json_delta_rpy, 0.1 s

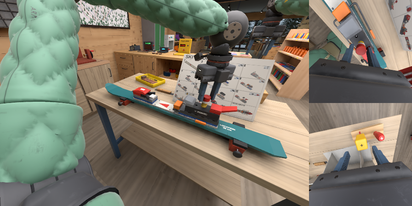R 976 -88 1139, 0 0 -100, 5 -100 0, 68. L 537 66 1022, 0 0 -100, 69 -72 0, 39. Base. Camera 137 49 1223, 70 45 -55, 54 -84 0

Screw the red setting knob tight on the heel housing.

{"left": {"rotation": {"roll": 0.0, "pitch": 0.1, "yaw": 11.7}, "grip": 0.18}}
